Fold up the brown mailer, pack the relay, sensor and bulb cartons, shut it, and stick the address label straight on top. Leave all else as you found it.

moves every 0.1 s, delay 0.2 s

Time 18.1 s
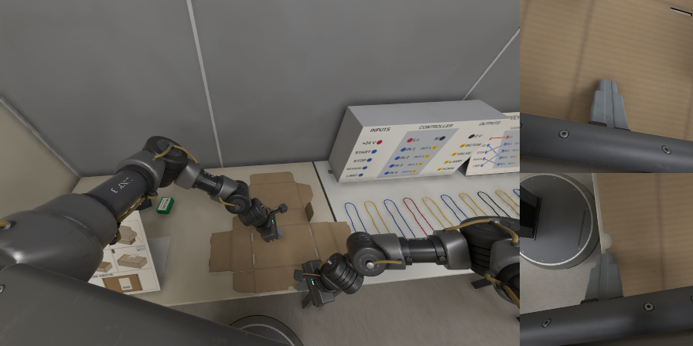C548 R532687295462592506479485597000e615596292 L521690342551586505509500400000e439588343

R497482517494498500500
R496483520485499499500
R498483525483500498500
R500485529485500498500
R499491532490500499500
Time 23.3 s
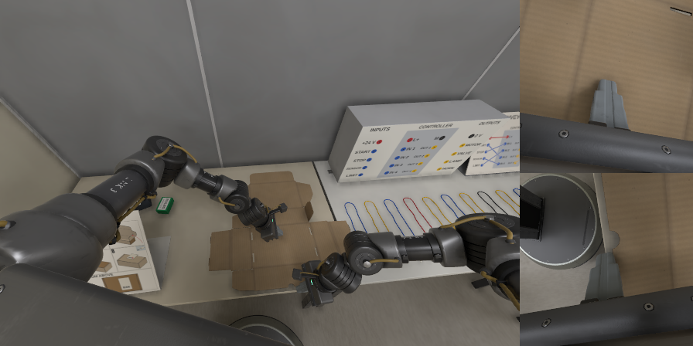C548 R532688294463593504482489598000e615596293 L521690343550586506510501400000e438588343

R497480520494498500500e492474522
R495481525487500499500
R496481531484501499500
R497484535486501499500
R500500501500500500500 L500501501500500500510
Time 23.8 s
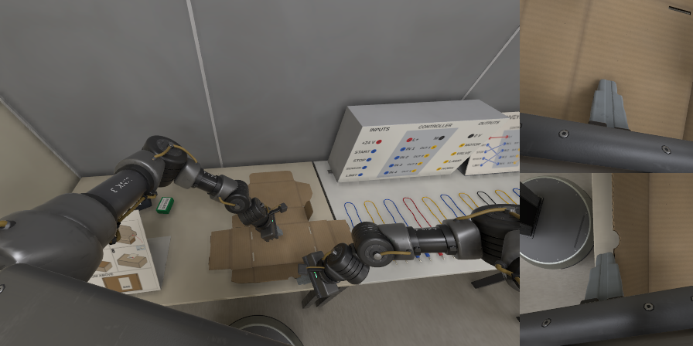C548 R532679299460592501473487595000e616588297 L521690343550586506510501400000e438588344

L501501501500500500505
hold
hold
hold
R500501499501500500500 L500500500
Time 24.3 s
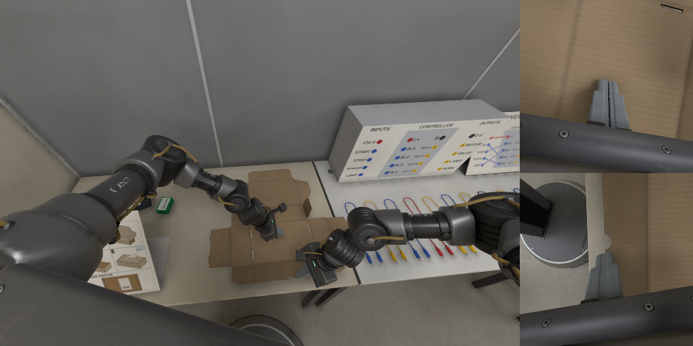C548 R531677301460592495473494596000e614585299 L520690343550586506510502400000e438588343

R501502492507499501500 L500496500
R502504484513499501500 L500492499
R502510484513500501500 L500492497499499500500
R501516490509500501500 L500496495
R500518497 L500499497499499500500
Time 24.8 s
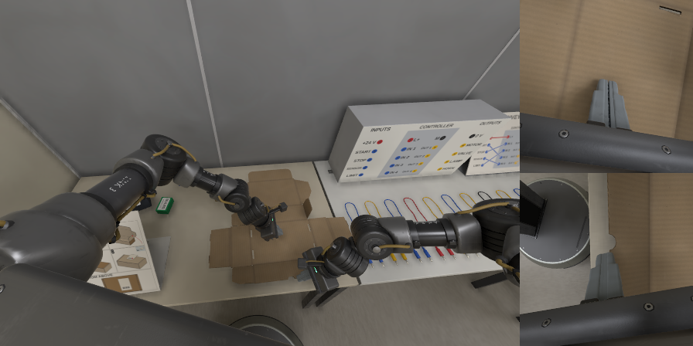C548 R532678298459591503472485595000e617588295 L521688342550586506510501400000e438587343

R500515501502500500500e499509495
R500509502
hold
hold
hold
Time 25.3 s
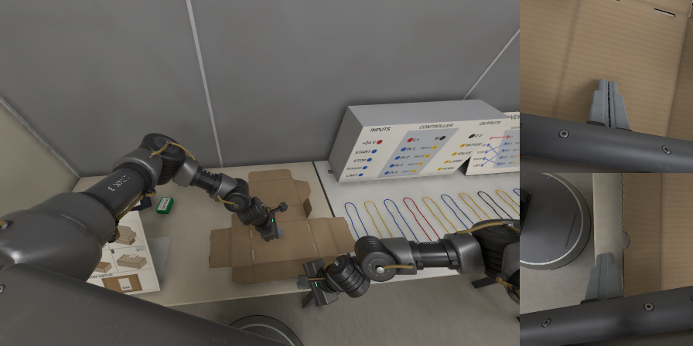C548 R532685296459591511472476593000e619595289 L521687341550586505511500401000e437587343

hold
hold
hold
R499500499 L499501499
hold
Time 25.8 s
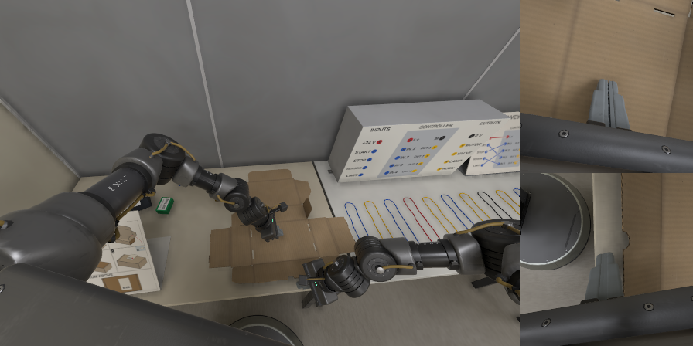C548 R532685296459590511472476593000e619595290 L521687341550586505511500401000e437587343

hold
hold
R501499500 L500503501
L500506501
R501499501499500501500 L500507501
L500507500
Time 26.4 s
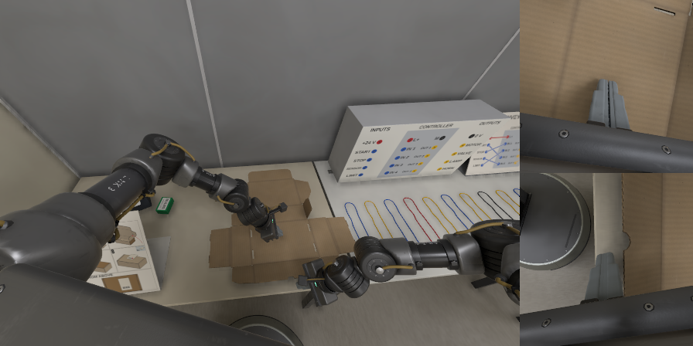C548 R532685296459590511472476593000e619595290 L520688341550586505511500401000e437587343

R500500504500500500500 L500507500
R499500507 L500508500
R499499509 L500508500500500501500
R500497509
R500492510
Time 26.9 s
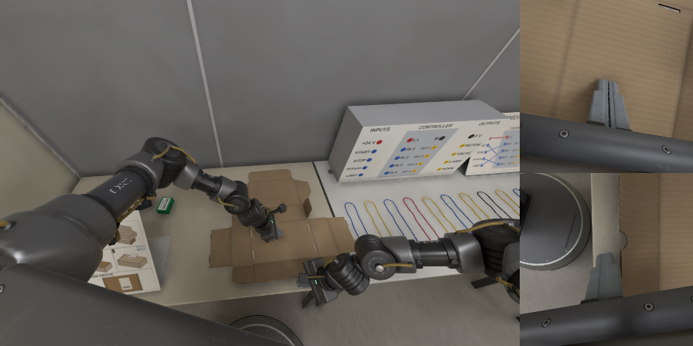C548 R532685298458590511472476593000e619595291 L521690342551586506511500401000e438589343

R499488513499500500500
R498486517493500499500
R497485521486500498500
R498485527484500498500
R498488530486501498500
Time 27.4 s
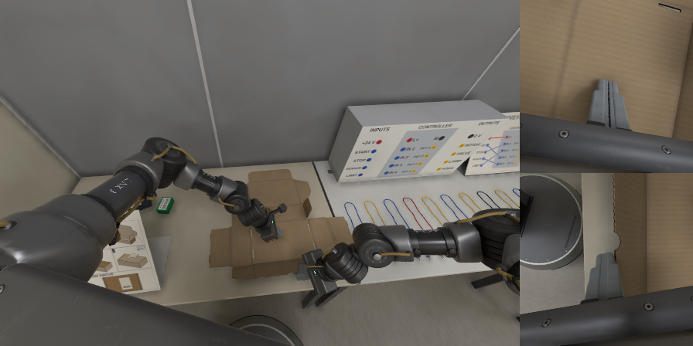C548 R532680302459591506472481594000e617590295 L521690343550586506511501401000e438589344

R498494531491501499500
R498501529
R499506526e487498508
R498507525e487498508
R498509524
